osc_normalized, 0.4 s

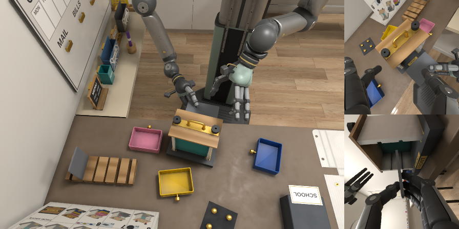R 399 -81 858, 70 72 -1, 0 -1 -100, 0, tips 0 -9 145, 23 6 147, 0 7 147, -23 8 146. L 457 18 1022, 51 -28 -81, -69 -69 -19, 89, tips 0 54 145, 23 -102 130, 0 -53 147, -23 -102 129. Base. Camera 911 9 1661, -47 -19 -86, -32 95 -3

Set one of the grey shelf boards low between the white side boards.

[0.017, 0.008, -0.024, 0.024, 0.006, 0.004, 1.00, 0.000, 0.000, 0.000, 0.000, 0.000, 0.000, 0.000, 0.000, 0.000, 0.000, 0.000, 0.000, 0.000, 0.002, 0.000, 0.000, 0.000, 0.000, -0.42, 0.000, 0.000, 0.000, 0.000, 0.000, 0.000, 0.000, 0.000, 0.000, 0.000, 0.000, 0.000, 0.000, 0.000, 0.000]
